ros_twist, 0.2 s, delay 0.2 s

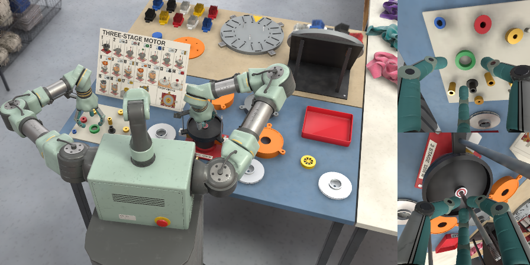R 463 -116 965, 40 -6 -91, 90 -14 41, 13, tips 0 -15 146, 12 7 147, -12 7 147. L 493 360 868, 0 0 -100, 96 28 0, 61, tips 0 39 146, 33 -19 147, -33 -19 147. Base. Camera -742 -261 2211, 67 9 -74, 13 -99 0

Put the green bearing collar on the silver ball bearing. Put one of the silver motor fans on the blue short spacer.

right_twist: {linear: {x: -0.010, y: -0.037, z: 0.212}, angular: {x: 0.02, y: 0.03, z: -0.08}}
right_gripper: {position: 0.013}
right_thumb: {thumb_x: 0.000, thumb_y: 0.000, thumb_z: 0.000}
right_index: {index_x: 0.000, index_y: 0.000, index_z: 0.000}
right_middle: {middle_x: 0.000, middle_y: 0.000, middle_z: 0.000}
left_twist: {linear: {x: -0.002, y: 0.001, z: -0.050}, angular: {x: 0.00, y: 0.00, z: 0.00}}
left_gripper: {position: 0.062}
left_thumb: {thumb_x: 0.000, thumb_y: 0.000, thumb_z: 0.000}
left_index: {index_x: 0.000, index_y: 0.000, index_z: 0.000}
left_middle: {middle_x: 0.000, middle_y: 0.000, middle_z: 0.000}
cmd_vel: {linear: {x: 0.000, y: 0.000}, angular: {z: 0.00}}
